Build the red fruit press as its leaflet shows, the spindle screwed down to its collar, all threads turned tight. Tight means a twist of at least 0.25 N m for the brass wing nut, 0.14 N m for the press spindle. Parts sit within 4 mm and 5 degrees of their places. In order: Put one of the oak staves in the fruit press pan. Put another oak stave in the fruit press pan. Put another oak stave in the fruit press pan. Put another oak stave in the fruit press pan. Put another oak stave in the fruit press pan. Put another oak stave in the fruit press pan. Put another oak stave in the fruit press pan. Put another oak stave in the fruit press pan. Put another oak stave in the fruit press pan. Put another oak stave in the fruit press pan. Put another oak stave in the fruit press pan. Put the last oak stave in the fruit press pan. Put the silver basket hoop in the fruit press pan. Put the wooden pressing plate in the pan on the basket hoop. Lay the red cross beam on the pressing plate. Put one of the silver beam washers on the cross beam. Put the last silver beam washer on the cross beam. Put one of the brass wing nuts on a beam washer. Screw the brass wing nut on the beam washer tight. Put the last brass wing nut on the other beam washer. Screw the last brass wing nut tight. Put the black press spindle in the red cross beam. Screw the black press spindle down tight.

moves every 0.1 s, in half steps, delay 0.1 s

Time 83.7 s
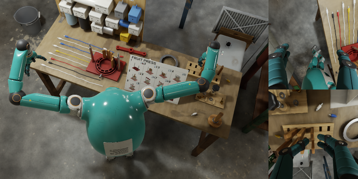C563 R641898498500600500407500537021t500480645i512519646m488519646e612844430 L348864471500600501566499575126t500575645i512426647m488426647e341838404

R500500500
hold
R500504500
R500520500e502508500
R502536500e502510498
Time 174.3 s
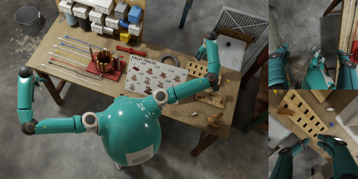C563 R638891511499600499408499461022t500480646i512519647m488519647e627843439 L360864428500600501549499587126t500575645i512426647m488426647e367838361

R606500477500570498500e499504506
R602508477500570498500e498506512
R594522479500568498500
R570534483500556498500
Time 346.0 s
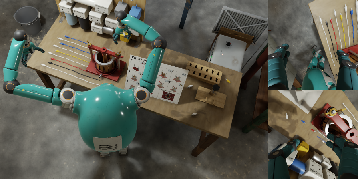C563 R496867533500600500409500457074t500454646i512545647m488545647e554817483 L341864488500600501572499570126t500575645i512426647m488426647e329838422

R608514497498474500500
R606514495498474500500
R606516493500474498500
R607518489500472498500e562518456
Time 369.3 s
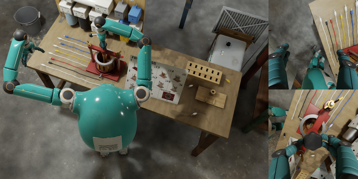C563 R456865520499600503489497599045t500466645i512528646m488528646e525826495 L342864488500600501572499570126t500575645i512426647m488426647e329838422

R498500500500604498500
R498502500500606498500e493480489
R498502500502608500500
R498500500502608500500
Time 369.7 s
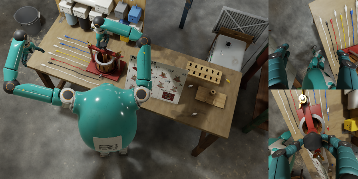C563 R456865520502600502563497578045t500466645i512528646m488528646e523823493 L342864488500600501572500570126t500575645i512426647m488426647e329838422

R498502500500606500500
R498502500500606500500e495478486
R498502500502608498500
R498502502502608498500
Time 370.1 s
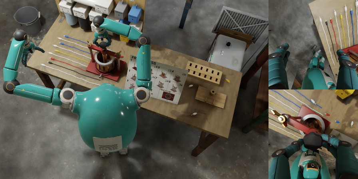C563 R457865520503600500600497508045t500466645i512528646m488528646e522819491 L342863488500600501572499570126t500575645i512426647m488426647e329838422

R498502502500606500500
R498502502500608500500
R498502502500608498500
R498502502500608498500e494480484
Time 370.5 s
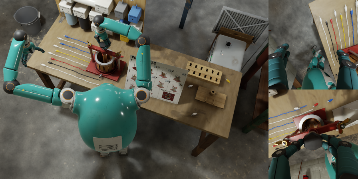C563 R457865520502600498575497433045t500467645i512528646m488528646e521815489 L342864488500600501572499570126t500575645i512426647m488426647e329838422

R498502502500608498500
R498502502500608498500
R498502502502606498500
R500504502502606498500
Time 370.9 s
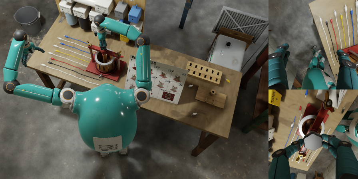C563 R456865520500600497503497400045t500467645i512528647m488528646e521811486 L342864488500600501572499570126t500575645i512426647m488426647e329838422

R500504502500606498500e494476479
R500504504500608500500
R500504504500608500500
R502504502500608498500
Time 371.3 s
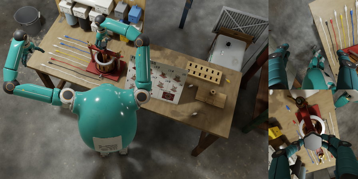C563 R456865520497600498430497429045t500467645i512528647m488528646e520806481 L342864488500600501572499570126t500575645i512426647m488426647e329838422

R502504502500608498500
R502504502500604498500
R502504502500588498500e483478474
R502504502500566498500
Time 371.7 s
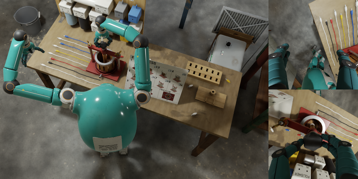C563 R456865520496600500400496506045t500467645i512528647m488528646e517800475 L342864488500600501572499570126t500575645i512426647m488426647e329838422

R502504502500536498500
hold
hold
hold
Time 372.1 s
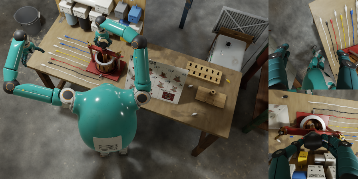C563 R456865520496600500402496522047t500465645i512529647m488529646e515799473 L342864488500600501572499570126t500575645i512426647m488426647e329838422

Rt500523494i500481494m500481495
Rt500508499i500493499m500493499
Rt500499500i500501500m500501500
Rt500498500i500502500m500502500
Rt500497500i500503500m500503500
Rt500496500i500504500m500504500
Rt500495500i500508500m500508500
Rt500498500i500508500m500506500
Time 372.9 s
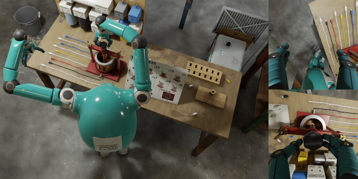C563 R456865520497600500402497521054t500462645i512533647m488532646e515799473 L342864488500600501572499570126t500575645i512426647m488426647e329838422

Ri500505500
Ri500501500
R500500500500496500500
R500500500500474500500
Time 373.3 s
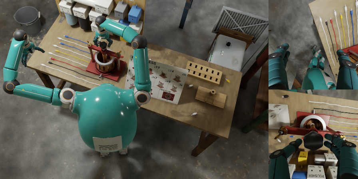C563 R456865520497600500402497520060t500460645i512538647m488537646e515799473 L342864488500600501572499570126t500575645i512426647m488426647e329838422

R500500500500446502500
R498500500500418502500
R500500500500396500500
R500500502498388500500
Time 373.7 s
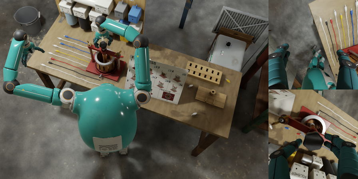C563 R456865520497600499407497463060t500461645i512538647m488537646e519803478 L342864488500600501572499570126t500575645i512426647m488426647e329838422

R498500502498386502500
R498500500498386502500e508522519
R500500498500386502500
R498500500500386500500
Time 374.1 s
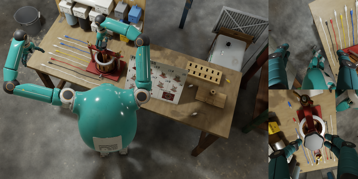C563 R456865520499600497468497405060t500461645i512538647m488537646e520808483 L342864488500600501572499570126t500575645i512426647m488426647e329838422

R498500500500386500500
R498500500498386502500
R500500500498386502500e502520516
R500500500500386500500
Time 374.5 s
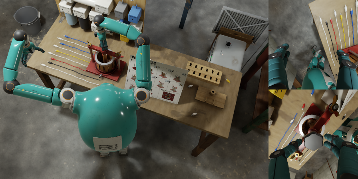C563 R456865521501600497551496414060t500461645i512538647m488537646e521813488 L342864488500600501572500570126t500575645i512426647m488426647e329838422

R500500498500384500500
R500500498500386500500
R500500500500388502500e507514509
R500500502498386502500
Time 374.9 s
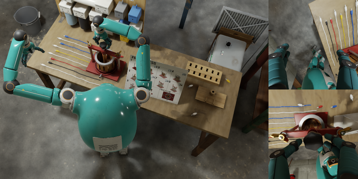C563 R456865520503600500598497483060t500461645i512538647m488537646e522817490 L342864488500600501572499570126t500575645i512426647m488426647e329838422

R500500500498386500500
R500500498500386500500
R500500500500386502500e507514509
R500500500498386502500
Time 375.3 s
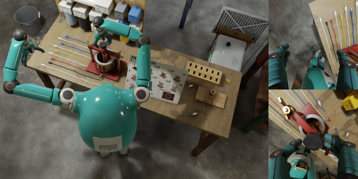C563 R456865520502600502577497564060t500461645i512538647m488537646e523821493 L342864488500600501572499570126t500575645i512426647m488426647e329838422

R500500500500386500500
R500500500500386500500
R500500500500390500500t500503500i500497499m500498500e507516507
R500500500500408500500t500507500i500495499m500495500
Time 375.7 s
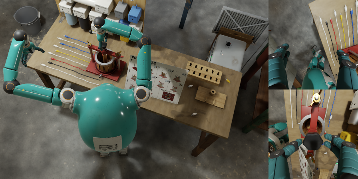C563 R456865520500600503513497599060t500461645i512538647m488537646e524825495 L342864488500600501572499570126t500575645i512426647m488426647e329838422

R500498500498432500500t500503500i500497500m500497500
R500502500498462500500t500505500i500495500m500495500
Rt500499500i500496500m500495500
Ri500495500
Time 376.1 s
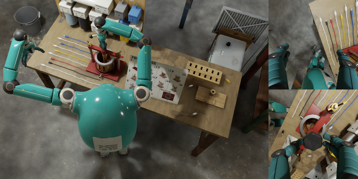C563 R456865520499600503470497595052t500465645i512533646m488533646e525827496 L342864488500600501572499570126t500575645i512426647m488426647e329838422

Ri500495500m500495500
Rm500495500
Ri500496500m500501500
Rt500511499i500493499m500493499
Rt500523495i500485496m500484496
Rt500532490i500478493m500476493
Rt500530490
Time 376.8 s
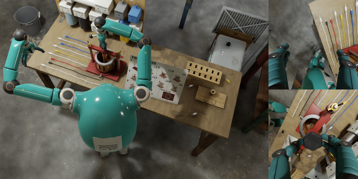C563 R456865520499600503471497596046t500466645i512528646m488529647e525827496 L342864488500600501572499570126t500575645i512426647m488426647e329838422

Rt500531489i500476492m500475492
hold
hold
R500500502500526500500
R500500502500556500500
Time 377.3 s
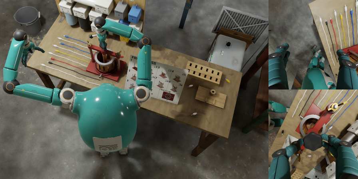C563 R456865520499600503478497598045t500467645i512528646m488529646e525827496 L342864488500600501572499570126t500575645i512426647m488426647e329838422

R500500500500582500500
R500502500500602498500e495478488
R500502500500612498500
R500502500502616500500
